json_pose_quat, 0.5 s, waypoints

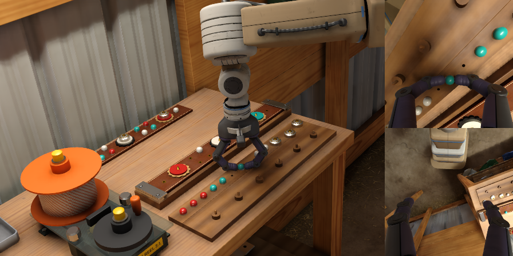R 284 16 304, 0 0 -100, 0 100 0, 126, tips 0 -74 146, 0 74 147. L 319 466 10, 0 0 -100, 34 94 0, 14, tips 0 17 130, 0 -13 131. Base. Camera -618 887 717, 83 -28 -49, -37 -92 -11
{"right": {"position": [0.284, 0.016, 0.304], "rotation": [0.001, 0.000, -1.000, 0.001], "gripper": 0.126, "thumb": [0.000, -0.074, 0.146], "index": [0.000, 0.074, 0.147]}, "left": {"position": [0.319, 0.466, 0.010], "rotation": [0.000, 0.173, 0.985, 0.000], "gripper": 0.014, "thumb": [0.000, 0.017, 0.130], "index": [0.000, -0.013, 0.131]}, "base": [0.000, 0.000, 0.000]}

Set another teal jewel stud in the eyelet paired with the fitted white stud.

{"right": {"position": [0.284, 0.016, 0.303]}, "left": {"position": [0.320, 0.467, 0.016], "gripper": 0.000, "thumb": [0.000, 0.010, 0.126], "index": [0.000, -0.005, 0.126]}}
